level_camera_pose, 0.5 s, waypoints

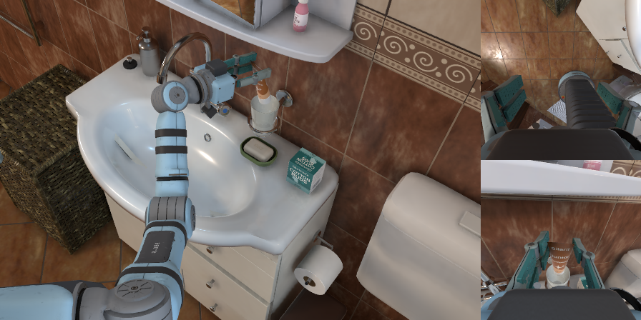R 54 736 860, 77 17 62, 63 -6 -77, 42. L -602 911 714, 0 100 0, 99 0 11, 120. Camera 1069, 2 78 63, 100 -2 0
R513684465577517562563494423042 L350728429500600500599500511120

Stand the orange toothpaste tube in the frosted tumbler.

R517694468574531559564494423033
